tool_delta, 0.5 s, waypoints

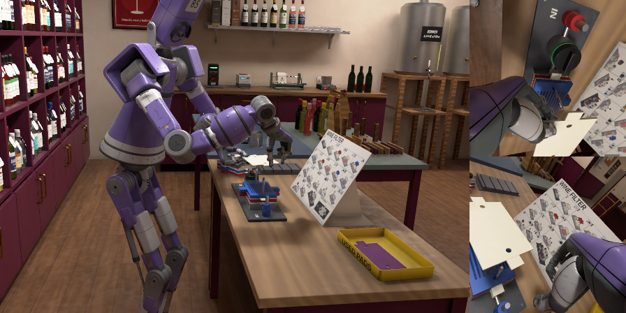R 163 405 1519, 0 100 0, 73 0 69, 27, tips 15 18 124, 15 76 125, 7 43 74, -10 40 66. L 59 447 1721, 83 -7 -55, 0 -99 11, 0, tips 15 -40 124, 24 -52 125, 7 -54 125, -10 -43 56. Base. Camera 618, 1 25 97, 100 -4 0

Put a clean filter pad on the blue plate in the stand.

R500500500500500500501t500500500i500500500m500500500r500500500 L502480507507491506500t503483493i498509496m499507497r500501501 B500500500
